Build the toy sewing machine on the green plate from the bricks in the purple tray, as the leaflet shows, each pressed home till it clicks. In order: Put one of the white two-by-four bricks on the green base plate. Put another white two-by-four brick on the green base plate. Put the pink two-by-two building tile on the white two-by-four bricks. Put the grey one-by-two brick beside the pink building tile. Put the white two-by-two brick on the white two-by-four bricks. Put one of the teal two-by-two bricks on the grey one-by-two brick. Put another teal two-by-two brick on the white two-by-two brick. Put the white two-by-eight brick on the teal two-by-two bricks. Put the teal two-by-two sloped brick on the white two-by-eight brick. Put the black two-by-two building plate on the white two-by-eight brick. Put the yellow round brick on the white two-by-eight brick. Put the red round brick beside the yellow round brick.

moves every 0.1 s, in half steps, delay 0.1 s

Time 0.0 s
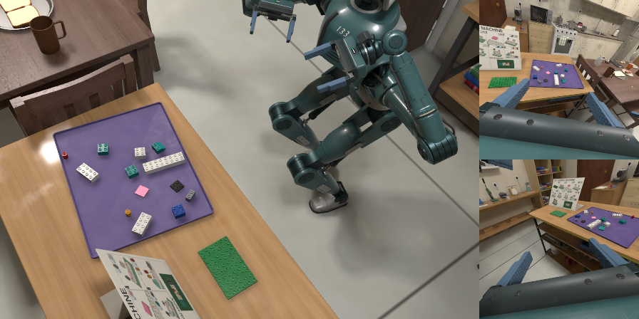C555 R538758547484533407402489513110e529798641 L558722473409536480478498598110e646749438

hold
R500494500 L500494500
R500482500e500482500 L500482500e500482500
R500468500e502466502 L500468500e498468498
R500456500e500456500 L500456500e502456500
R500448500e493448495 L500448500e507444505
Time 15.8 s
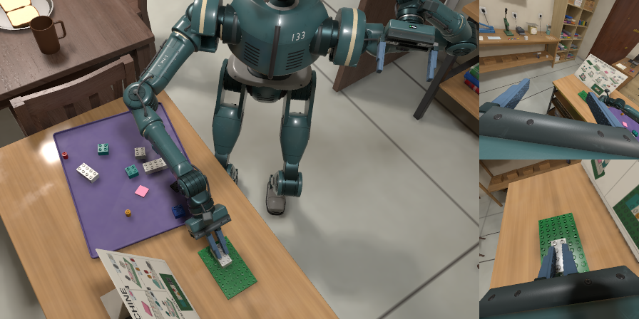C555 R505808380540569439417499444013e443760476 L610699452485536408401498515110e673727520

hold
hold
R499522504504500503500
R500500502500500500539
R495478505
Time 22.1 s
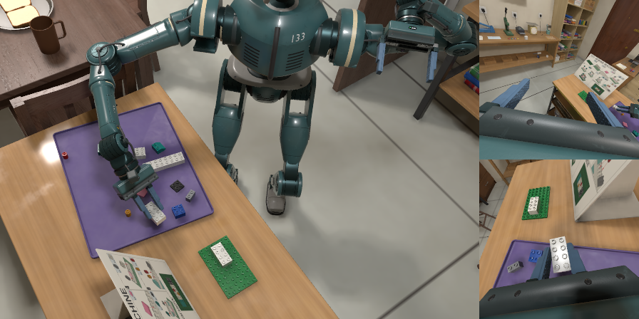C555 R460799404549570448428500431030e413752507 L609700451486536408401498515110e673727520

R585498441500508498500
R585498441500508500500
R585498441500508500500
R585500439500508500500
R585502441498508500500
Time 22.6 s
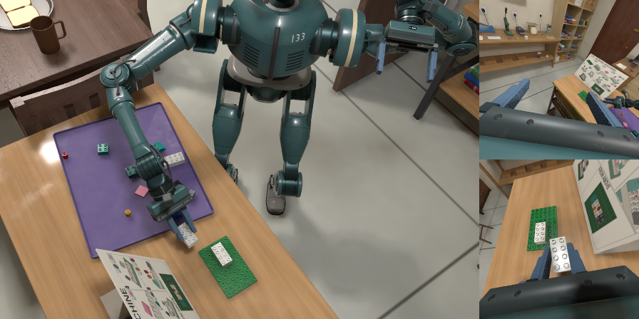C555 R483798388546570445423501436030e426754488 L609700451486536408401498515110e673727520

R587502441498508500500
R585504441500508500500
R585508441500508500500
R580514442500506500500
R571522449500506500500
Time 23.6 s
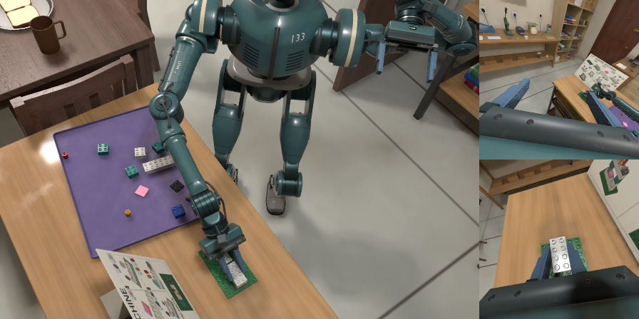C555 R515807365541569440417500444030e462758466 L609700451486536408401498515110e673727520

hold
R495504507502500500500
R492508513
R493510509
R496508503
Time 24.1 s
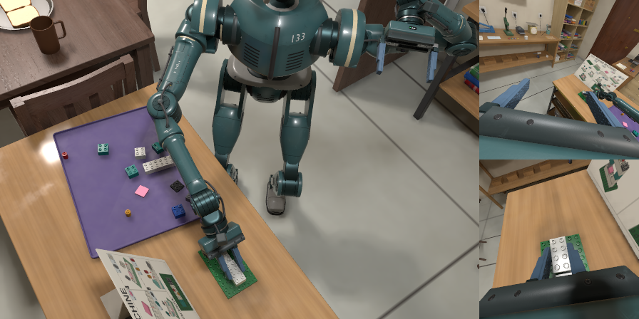C555 R514808367540570441417501444030e461758467 L609700451485536408401498515110e673727520

R498508502
R500510502
R500512502
R500516502502500502500
R500524502504500503500
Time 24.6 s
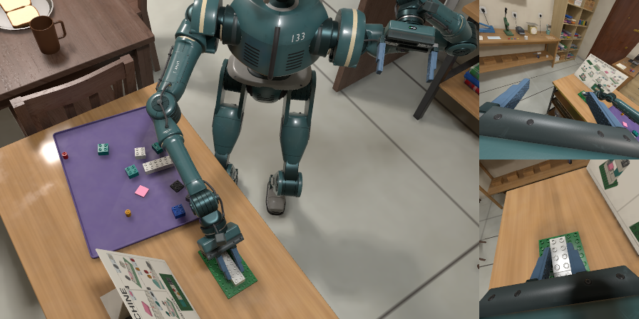C555 R514810367541569440417500444030e460759467 L609700451485536408401498515110e673727520

R500530502506500503500
R500536502
R500540502507500505500
hold
hold
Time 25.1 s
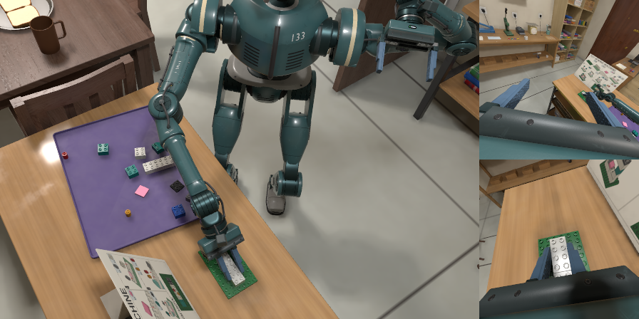C555 R514810367540570441417500444030e461759467 L609700452485536408401498515110e673727520

R500518502504500501500
R500504500500500498511
R500500500
hold
hold
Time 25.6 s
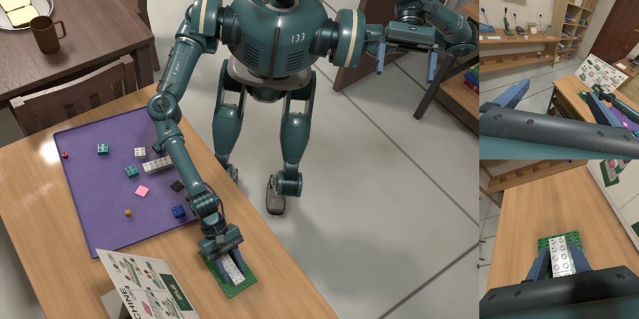C555 R514811367540570441417500444041e461759467 L609700451485536408401498515110e673727520

R500498500
R500482500
R500468502
R500476502
R500490500
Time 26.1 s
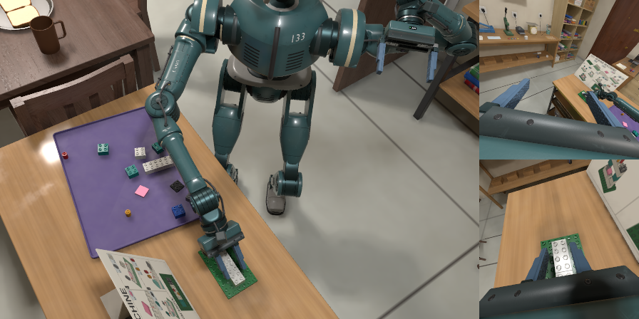C555 R514806367540570441417500444041e459757467 L609700451485536408401498515110e673727520

hold
hold
R500500500500500500472
hold
hold
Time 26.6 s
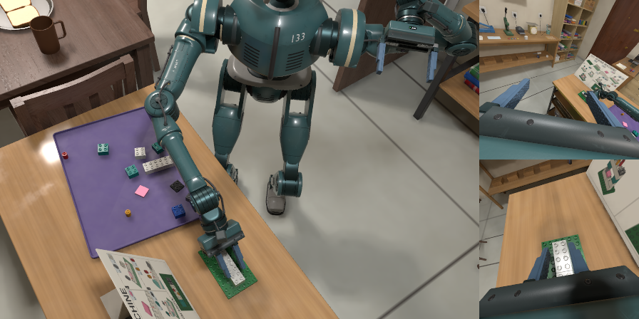C555 R514805367540570441417500444031e459757467 L609700451485536408401498515110e673727520

hold
hold
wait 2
R500506500
R500514500
R500522500502500502500
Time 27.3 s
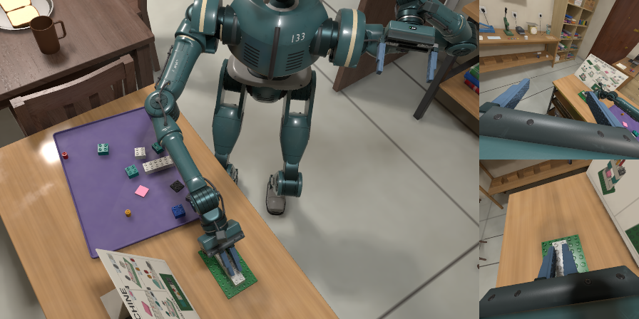C555 R514806367540570441417500444013e459757467 L609700451485536408401498515110e673727520

R500526502504500503500
R497530504506500503500
R497542506507500505500
R497546506
hold
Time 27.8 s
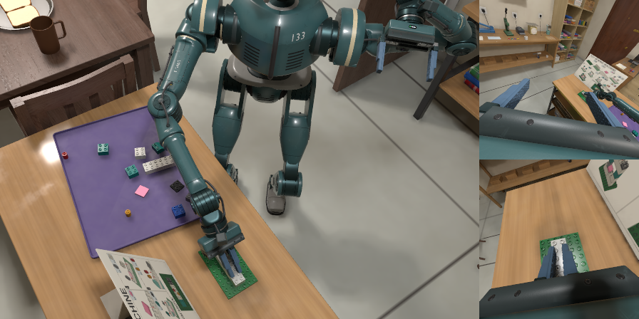C555 R514808367539570441417500444013e461758466 L610699452485536408401498515110e673727520

hold
R497522504504500501500
R498500502500500498539
R496478503500502498500
R488458511500506500500
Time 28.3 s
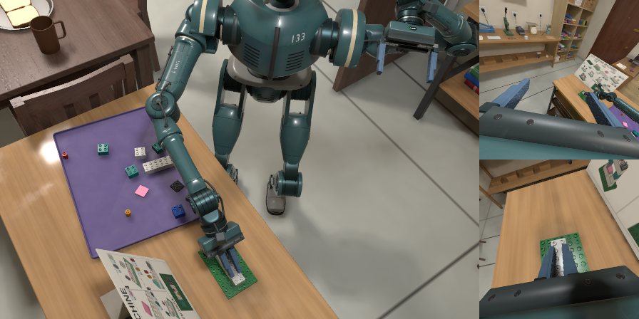C555 R514808367540569440417500444017e459758467 L609700451485536408401498515110e673727520

R465458532502516502500
R440474555502526500500
R425484567502532500500
R422488572502532500500e417480549
R422492572502532500500
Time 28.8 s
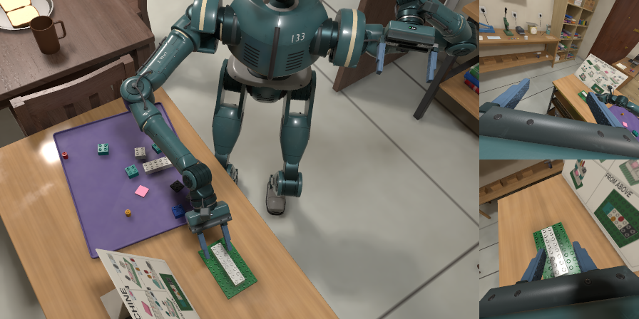C555 R500799380526570434407500463052e442751474 L609700451485536408401498515110e673727520

R420496572502532500500
R419500574502534500500
R419500574502534500500
R419500574502532500500
R419504574502532500500e453492562
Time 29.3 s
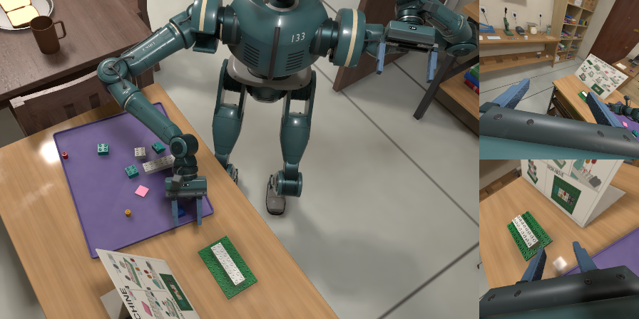C555 R478798400505571429400500493052e424750489 L609700451485536408401498515110e673727520

R419504574502532500500
R419504576502534500500
R419506576502534500500
R421508576502532502500
R423510575502532502500
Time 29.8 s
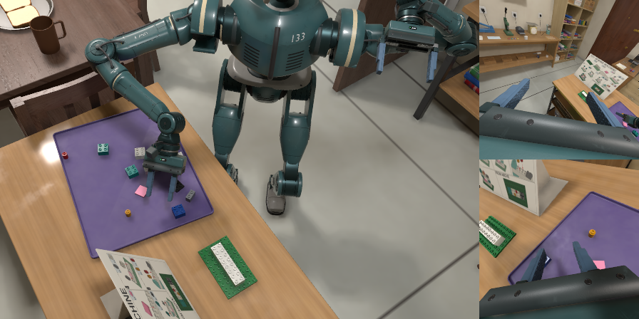C555 R456799421484571432403500524052e412749507 L609700451485536408401498515110e673727520

R430512567502530500500
R449520548500520500500
R472524527500512500500
R488518511
hold
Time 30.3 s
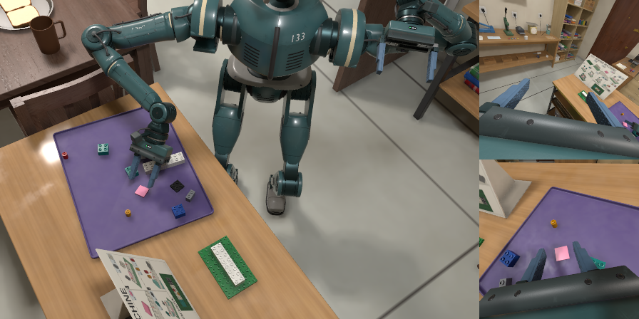C555 R443803434471571436409500542052e408748521 L609700451485536408401498515110e673727520

hold
hold
R499522492
R498544484502498500500
R498548488e504510486
R501540496500498500500e503506490
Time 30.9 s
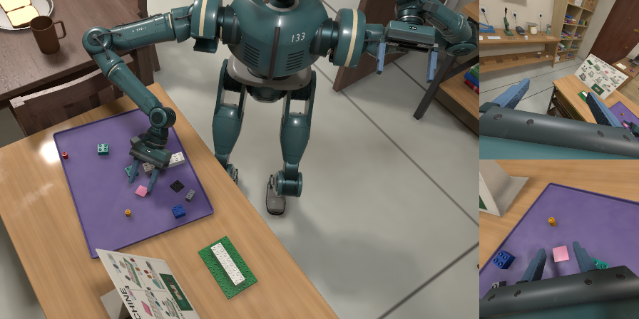C555 R443808432471572437409500542052e409750519 L609700451485536408401498515110e673727520

R500522500
hold
hold
R500504500500500500460
R500504500500500500460
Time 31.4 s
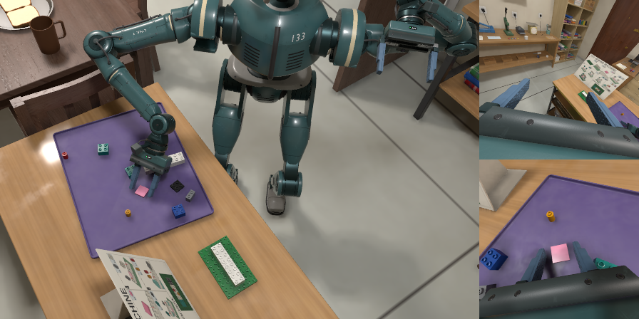C555 R442813432471572436409500541052e409751518 L610700451485536408401498515110e673727520

R500504500502500498460
R500504500502500498461
R502504500500500500500
hold
hold
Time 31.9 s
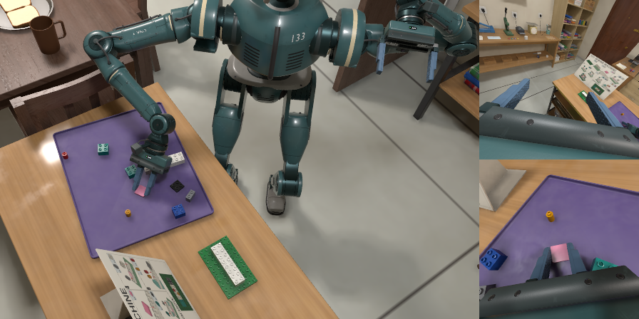C555 R442813432471571436409500541031e409751518 L609700451485536408401498515110e673727520

hold
R504484497502498498500
R512464489502494498500
R533456468500484500500
R558464447498474502500
R574474433498470500500
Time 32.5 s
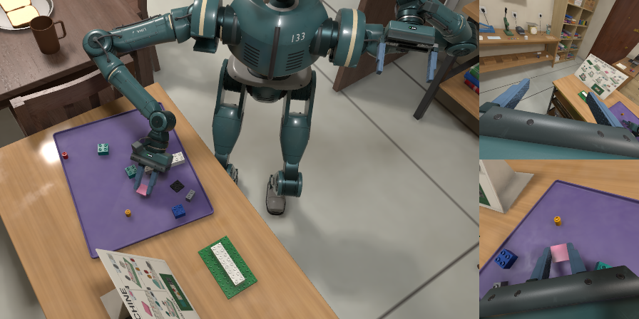C555 R446808429475572435407500536031e409750516 L609700451485536408401498515110e673727520

R578480430500468500500e525500437
R578484432500466500500e529498437
R578484430498466500500e530500441
R578488430498468500500e537500438
R578488432500468500500
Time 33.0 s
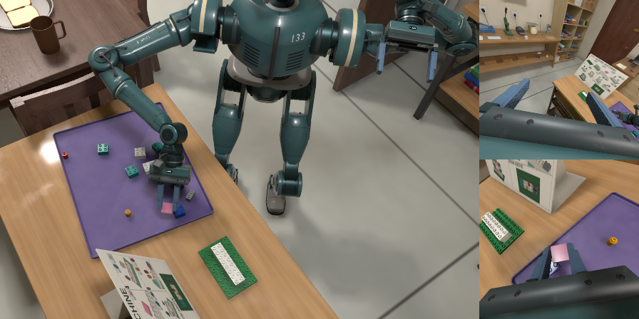C555 R467802410496572431400499506031e417750500 L609700451486536408401498515110e673727520

R577490434500468500500
R578490432498468500500
R578494432498466500500
R578494432500466498500
R577496434500468498500e564494444
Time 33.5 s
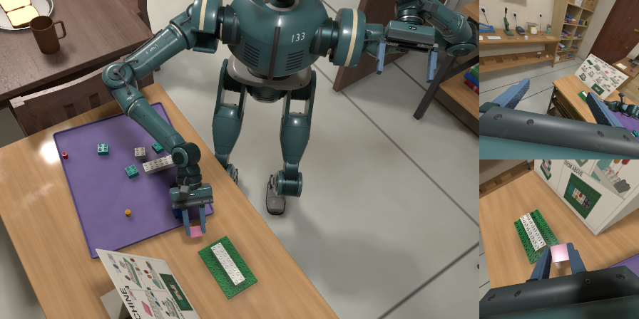C555 R488800391517572432403499475031e429750483 L609700451486536408401498515110e673727520

R577500436500468500500e572494445
R575504437498470500500
R566510442498472500500
R543524463500480500500
R520530483500490500500
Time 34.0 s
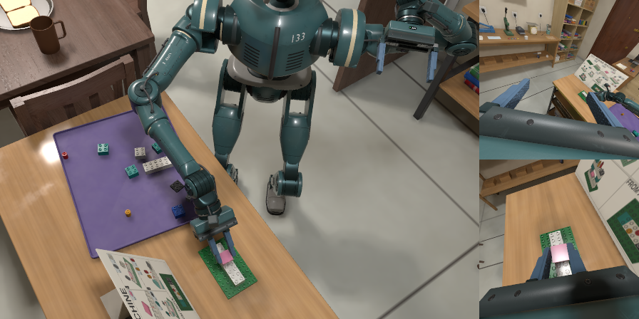C555 R509800373536572440415499448031e450750469 L609700451486536408401498515110e673727520

R505522495
hold
hold
hold
hold
R498508500
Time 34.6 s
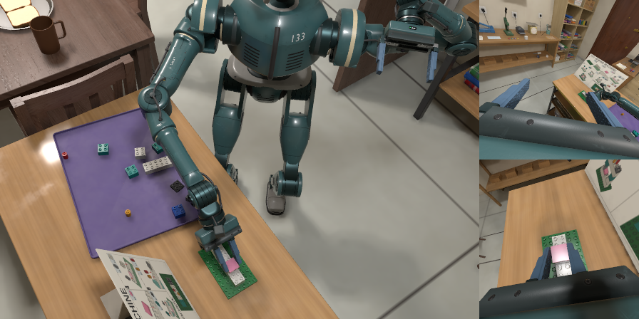C555 R512804371539571442417499444031e454753468 L609700451485536408401498515110e673727520

R498514500500502502500
R500514500
R500510502
R500508500
R500508500
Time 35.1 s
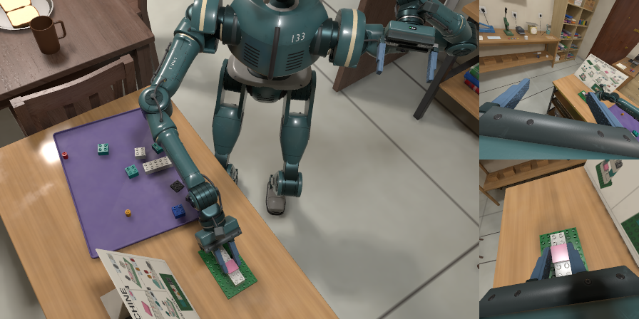C555 R511807371538572441417499445031e455754468 L609700451485536408401498515110e673727520

R500508500
R500512500502500500500
R500516500504500503500
R500520500504500503500
R500522500
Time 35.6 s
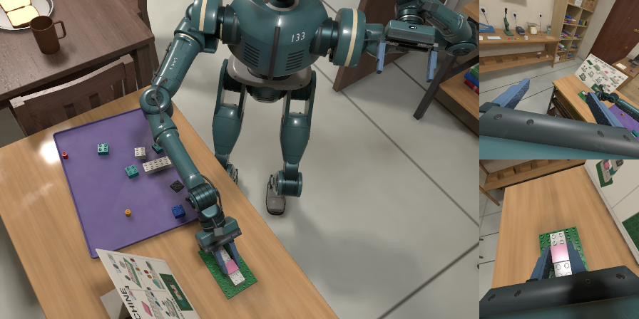C555 R511808371538572441417499445031e456755468 L609700451485536408401498515110e673727520

hold
hold
R500510500502500500500
R500504500500500500510
R500502500
hold
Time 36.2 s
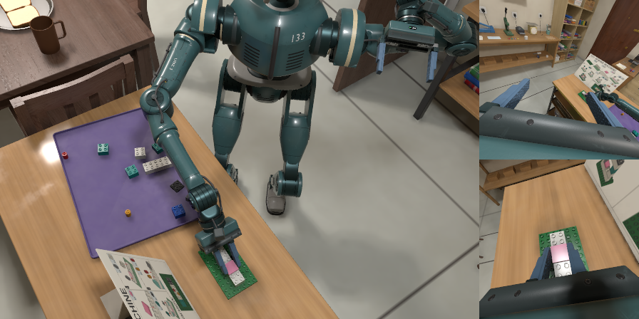C555 R511808371538572441417499445034e455755468 L609700451485536408401498515110e673727520

hold
R500496500
R500486500
R500478498
R500484498
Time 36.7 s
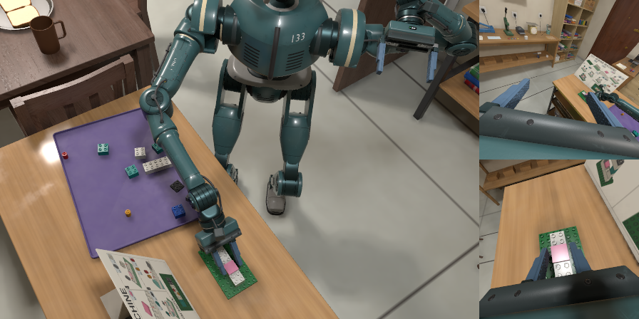C555 R511807371538572441417499445041e455755468 L609700451485536408401498515110e673727520

R500494500
hold
hold
R500502500500500500472
R500500500
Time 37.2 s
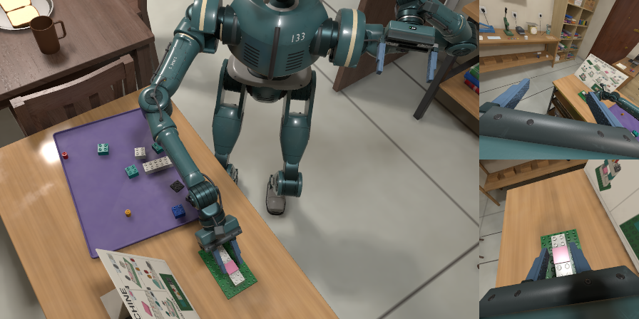C555 R511805370538572441417499445041e455754468 L609700451485536408401498515110e673727520

hold
hold
hold
hold
hold
R500504500
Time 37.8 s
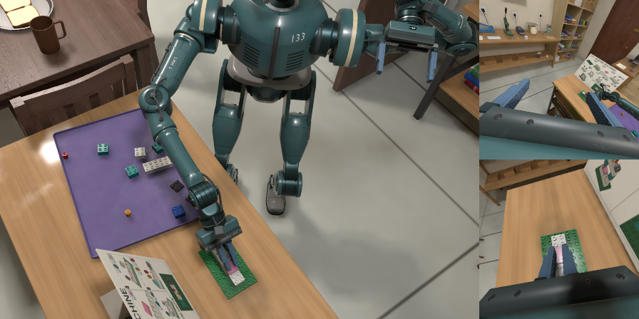C555 R512805370538572441417499445013e455754468 L609700451485536408401498515110e673727520

R500510500
R500518500502500500500
R500524502504500503500
R499530504506500503500
R497540506508500503500
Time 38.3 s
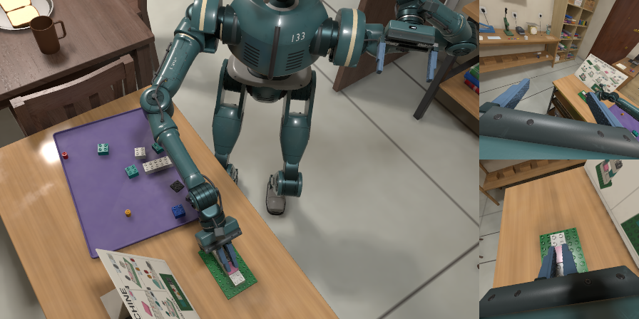C555 R511807370537572442417498445013e456754467 L609700451485536408401498515110e673727520

R497542506
hold
R497542506507500505500
hold
R497538506
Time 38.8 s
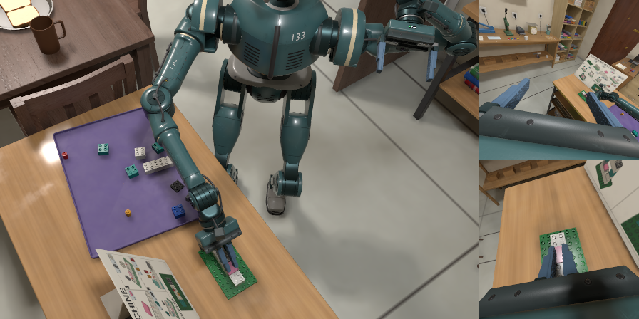C555 R511807370537572442417498445013e456755467 L610700452485536408401498515110e673727520

R499520504504500501500
R500500502500500500534
R499478504500498500500
R496460512500496500500
R481458538500490500500
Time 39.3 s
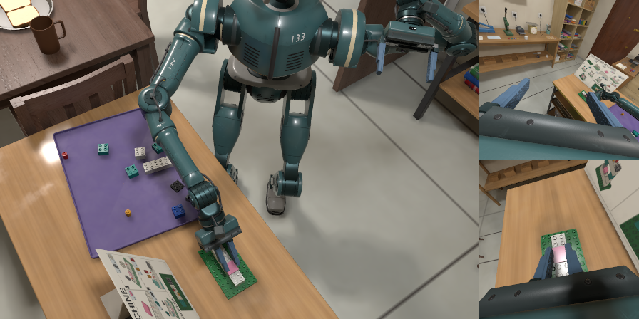C555 R511804371538572442417499444028e454754468 L609700451485536408401498515110e673727520

R463472566500484500500
R453484580502480500500
R454490587502478500500
R454494589500478500500
R452500590500478500500
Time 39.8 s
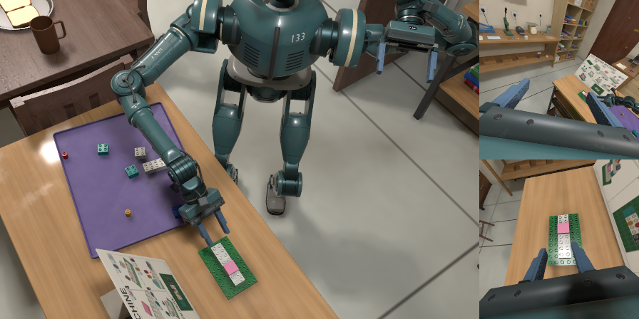C555 R501798390547572449427499432047e435751478 L609700451485536408401498515110e673727520

R452502590502476498500e434496572
R454504591502476498500
R452506590500478500500
R452508588500478500500
R454512585502478500500
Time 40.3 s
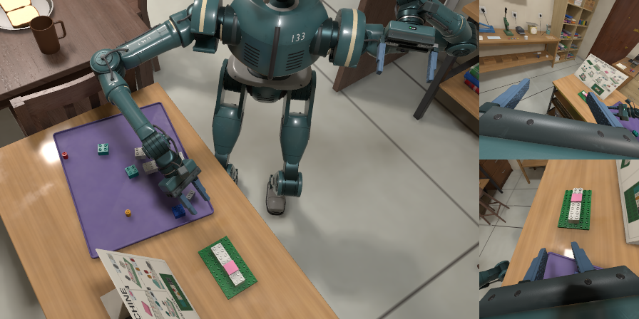C555 R487799415556572459442499418047e418750498 L609700451485536408401498515110e673727520

R459514577502480500500
R471522555502486500500
R484526530500492500500
R494518511
hold
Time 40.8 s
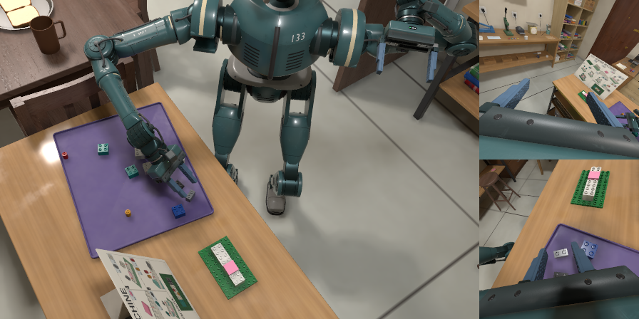C555 R479803430561572467453499412047e411750512 L609700451485536408401498515110e673727520

hold
R508522497502500498500
R515540494
R509544495
R502534498
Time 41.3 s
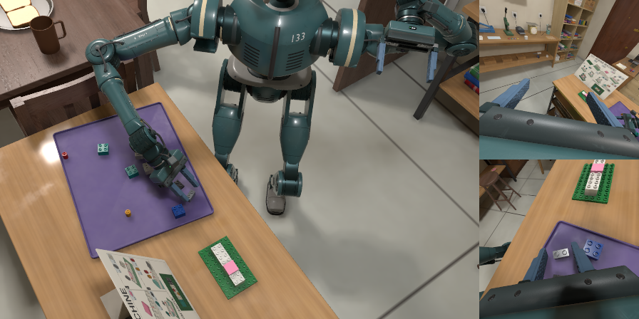C555 R481809429562572468454501411047e412753511 L609700451485536408401498515110e673727520

R500520500
hold
hold
R500500500500500500460
R500500500500500500460
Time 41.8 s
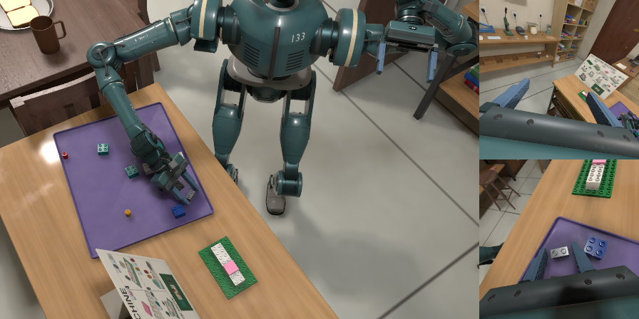C555 R481813429562572468454501411046e412754510 L609700451485536408401498515110e673727520

R500500500500500500460
R500500500500500500467
hold
hold
R503478494
R508456485500504500500
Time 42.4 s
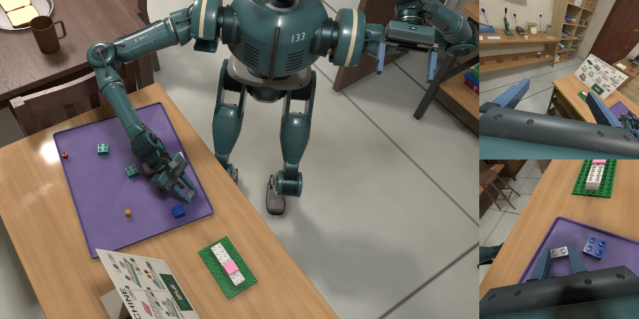C555 R481812429562572468454501411030e412755510 L609700451485536408401498515110e673727520

R524454457500510500500e511480465
R540464427502516500500e527486437
R546472409502520500500e540498425
R549478406500522500500e549498422
R551482404498522500500
